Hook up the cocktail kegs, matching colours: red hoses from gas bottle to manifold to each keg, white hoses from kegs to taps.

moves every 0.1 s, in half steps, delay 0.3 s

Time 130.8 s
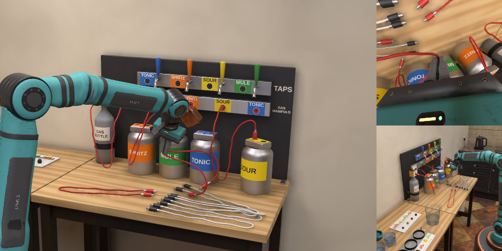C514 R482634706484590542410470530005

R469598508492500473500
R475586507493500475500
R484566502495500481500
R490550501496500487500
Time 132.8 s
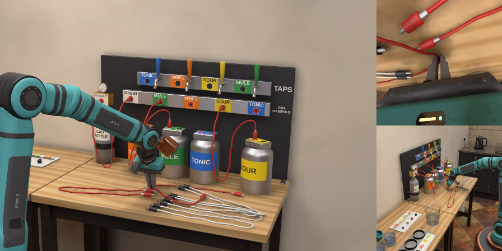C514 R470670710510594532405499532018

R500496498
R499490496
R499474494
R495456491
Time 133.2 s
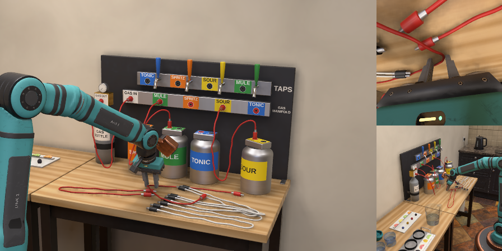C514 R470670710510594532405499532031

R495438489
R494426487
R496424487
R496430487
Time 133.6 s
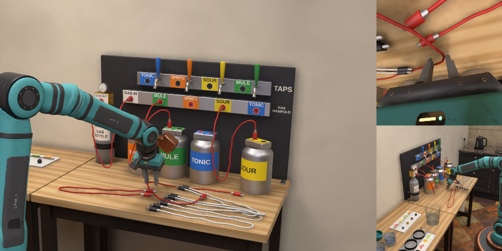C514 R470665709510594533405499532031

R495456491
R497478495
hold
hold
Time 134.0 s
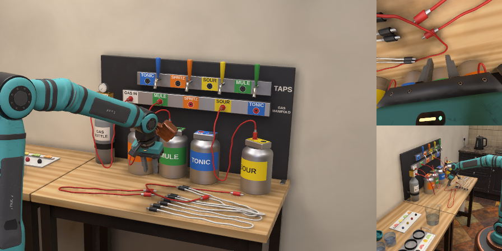C514 R469653707511594533405500532031

hold
hold
hold
R501498496500502498494
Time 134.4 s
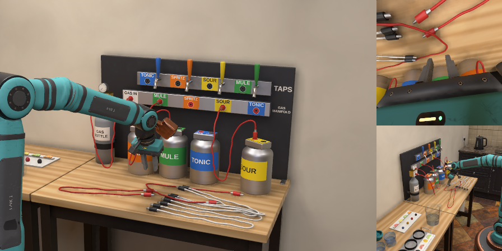C514 R469652707510594532405499532031

R513496492500508500500
R528492488500518500500
R545490482500526500500
R556490477498534500500
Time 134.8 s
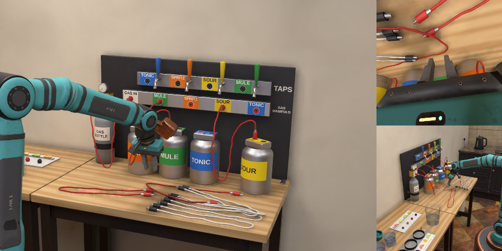C514 R469652707511594532405500532025

R564488473498538500500
R569488469498540500500
R571488469498542500500
R571488468498542500500
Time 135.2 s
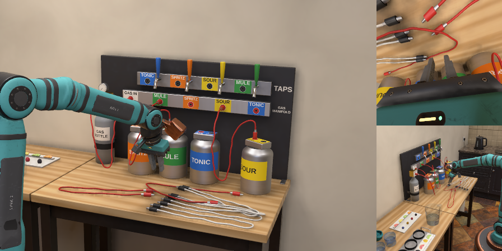C514 R478651703516594530412499548025

R571488469498542498500
R571490468498542498500
R571488469498542498500
R571488469500542498500
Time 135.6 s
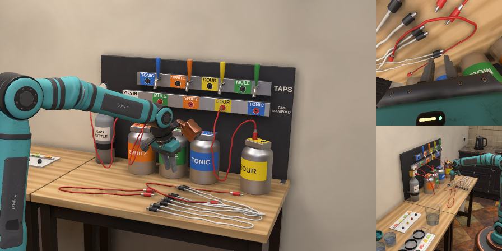C514 R491649698522595524428499569025

R571490469500542498500
R571492469500542498500
R569494471498542498500
R569494471498542498500
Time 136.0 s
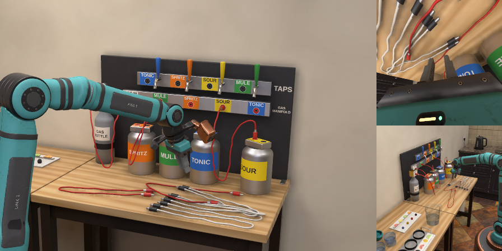C514 R502648693527595518446500584025

R568496473498542498500
R568496473500544498500
R568498475500544498500
R566500477500542498500
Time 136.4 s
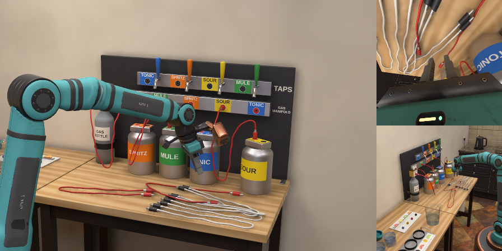C514 R517647688532594508473501596025

R568504479499542496500
R567510483499542496500
R566518491499542496500
R565528499501540496500
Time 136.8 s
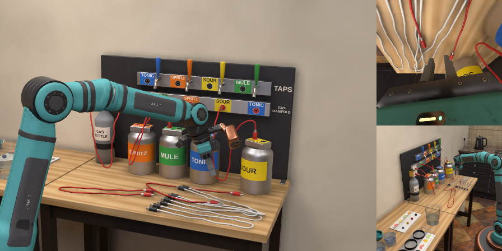C514 R529647683534594500500500600025

R559542512501534496500
R549552525500524498500
R532552533
R518544531
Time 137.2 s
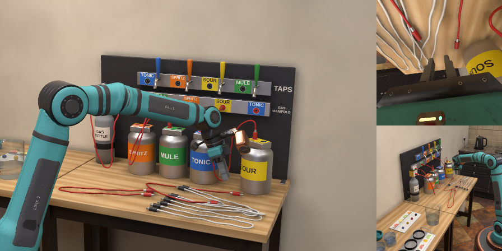C514 R542651682535593491526500597025

R505526521
hold
hold
R498496498
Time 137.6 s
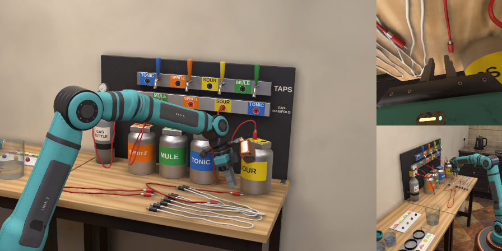C514 R548661688534593488533500594025

hold
R500500500
R503512508500502500500
R507526519
R512534530
R511532534
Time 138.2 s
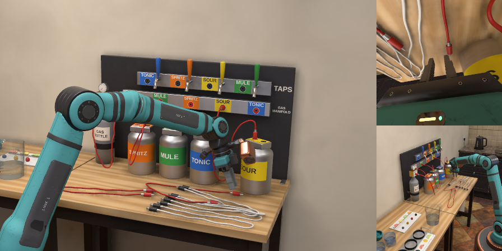C514 R548662688534593488533500594025

R508526527
R504522517
R501518504
R500510500
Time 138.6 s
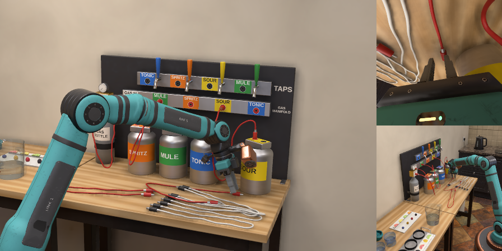C514 R550666692534593487534501594025

hold
hold
hold
R498498498500500500476
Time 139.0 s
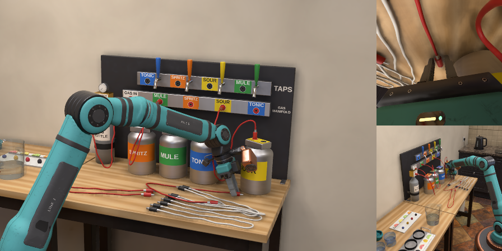C514 R551671696534593487534500594025

hold
hold
hold
hold
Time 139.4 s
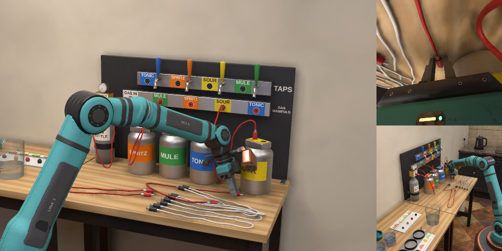C514 R551671696534593488534500594015

hold
R492478483
R484456468502502502500
R466432455507504505500
R446422454513510510500
R425418457520514515500
R412418462525518522500
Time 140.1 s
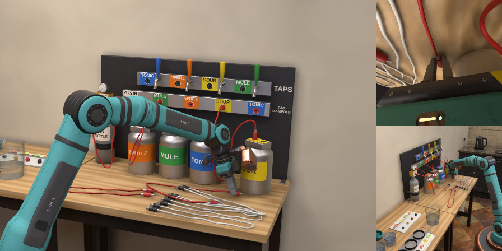C514 R550669693534593487534500594015

R406420467529520524500
R405424475529520526500
R405428483531520526500
R409430487531520526500
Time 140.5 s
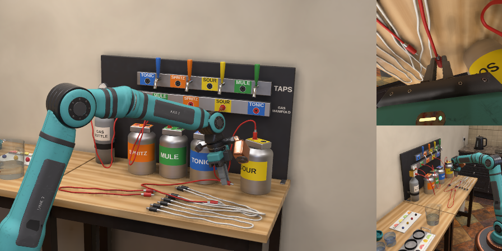C514 R538655686526597496541493591015

R414432492531522526500
R420434497531522526500
R426436506531520526500
R434436513531518526500
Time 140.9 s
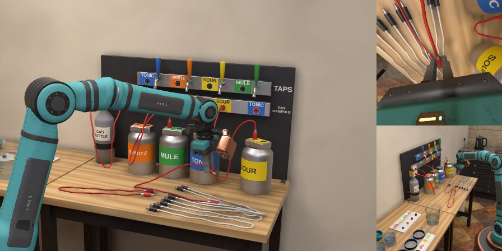C514 R521642682511599512554484582015

R442438522533518525500
R453438530533520527500
R466438542533520527500
R480438554533518527500
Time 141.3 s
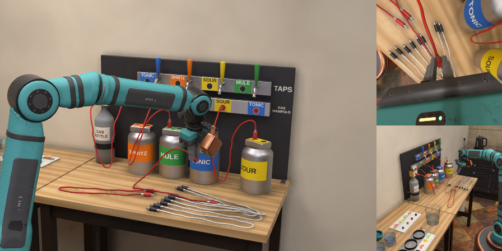C514 R508631683498595530567479571015

R493442568533518525500
R502444575533518525500
R511444582533518525500
R516444585533518527500
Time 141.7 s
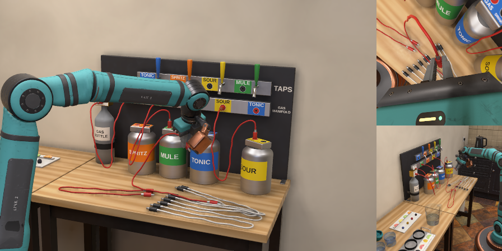C514 R502621689489588547578478559015

R524448590533518527500
R527450593533518527500
R533454597533518527500
R537458598533518527500
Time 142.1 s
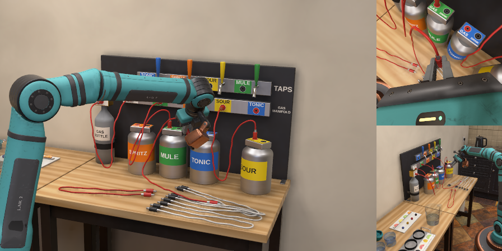C514 R502612703483575565587480545015

R541470599533518527500
R541482597533518525500
R537510584529516522500
R529536567522512517500
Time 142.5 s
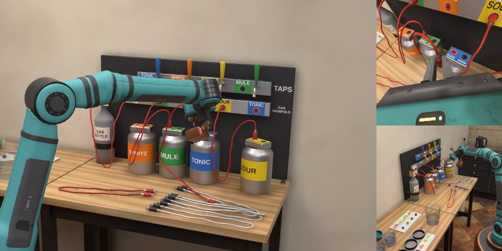C514 R509603722480555581595489531015

R517554537513506510500
R506554513
R498536498
hold
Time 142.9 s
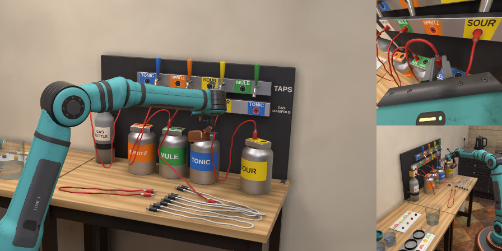C514 R516603738482537591598499520015

R496502497
hold
hold
R498504500500500502500
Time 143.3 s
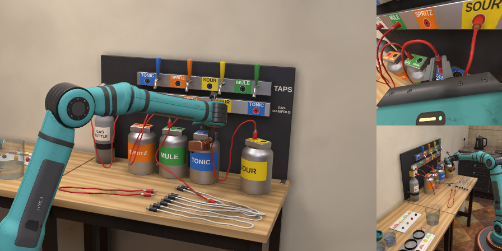C514 R517611740482534592598500519015

R498510500
R498516500498500502500
R498516498
R498516498
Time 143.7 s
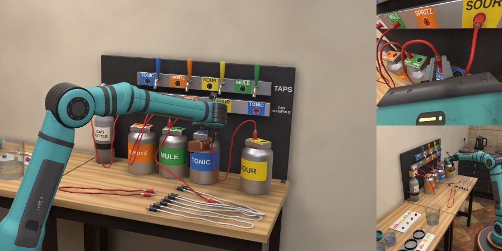C514 R517612740482535592598500519015

R498518498498500500500
R498528502494500501500
R499536504488500500500
R499536504488500500500
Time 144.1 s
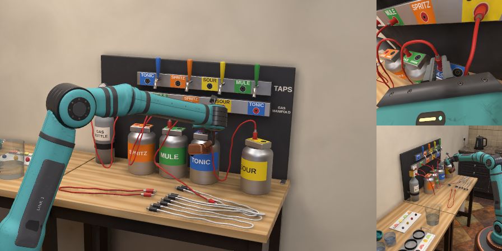C514 R517615740482535592598501519015

R499530504
R500530502494500501500
R500530502498500502500
R500530502494500501500
